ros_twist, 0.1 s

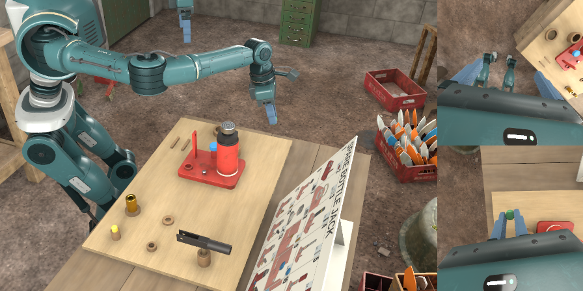R 627 -343 131, 25 -8 -96, -31 -95 0, 18. L 413 -54 287, 0 0 -100, 0 -100 0, 110. Base. Camera 296 -1338 828, 14 78 -61, 99 -17 0

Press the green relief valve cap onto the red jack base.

right_twist: {linear: {x: -0.165, y: -0.070, z: 0.146}, angular: {x: -0.03, y: -0.01, z: 0.12}}
right_gripper: {position: 0.000}
left_twist: {linear: {x: 0.000, y: 0.000, z: 0.000}, angular: {x: 0.00, y: 0.00, z: 0.00}}
left_gripper: {position: 0.110}
cmd_vel: {linear: {x: 0.000, y: 0.000}, angular: {z: 0.00}}
